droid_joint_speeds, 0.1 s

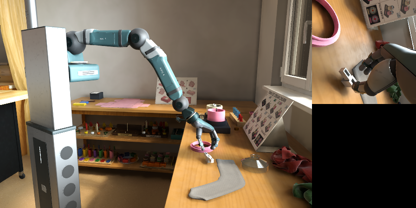R joints 65 82 70 -15 -35, 333 -613 814, -24 -30 -92, 79 -62 0, 30, tips 15 24 124, 21 69 125, 4 69 125. Torso joints 815. Base. Camera -638 -1121 1224, 75 63 -19, 64 -77 -1

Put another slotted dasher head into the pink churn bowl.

[0.02, 0.12, -0.14, 0.03, -0.01, 0.69, 0.000, 0.000, 0.000, 0.000, 0.000, 0.000, 0.000, 0.000, 0.000, -0.001, 0.000, 0.000, 0.00]
